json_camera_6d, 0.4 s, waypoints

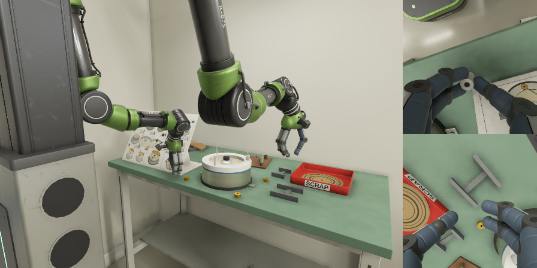R 331 65 883, 1 98 20, -95 7 -29, 29, tips 0 -24 145, 12 22 146, -12 23 147. L -117 160 1071, 4 99 14, -48 -11 87, 5, tips 0 11 145, 12 -10 147, -12 -11 147. Base. Camera 409, -1 -98 -20
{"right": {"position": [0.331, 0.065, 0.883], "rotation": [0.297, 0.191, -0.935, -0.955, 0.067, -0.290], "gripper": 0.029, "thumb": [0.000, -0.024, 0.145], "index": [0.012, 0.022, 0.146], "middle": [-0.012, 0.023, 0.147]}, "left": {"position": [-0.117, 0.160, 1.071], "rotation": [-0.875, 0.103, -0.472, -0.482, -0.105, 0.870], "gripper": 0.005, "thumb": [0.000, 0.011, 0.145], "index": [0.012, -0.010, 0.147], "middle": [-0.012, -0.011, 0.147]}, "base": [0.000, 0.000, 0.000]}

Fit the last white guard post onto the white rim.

{"right": {"position": [0.331, 0.065, 0.883], "rotation": [0.297, 0.191, -0.935, -0.955, 0.067, -0.290], "gripper": 0.029, "thumb": [0.000, -0.024, 0.145], "index": [0.012, 0.023, 0.147], "middle": [-0.012, 0.023, 0.147]}, "left": {"position": [-0.115, 0.071, 1.054], "rotation": [-0.875, 0.104, -0.472, -0.482, -0.104, 0.870], "gripper": 0.000, "thumb": [0.000, 0.003, 0.142], "index": [0.012, -0.002, 0.144], "middle": [-0.012, -0.003, 0.144]}, "base": [0.000, 0.000, 0.000]}
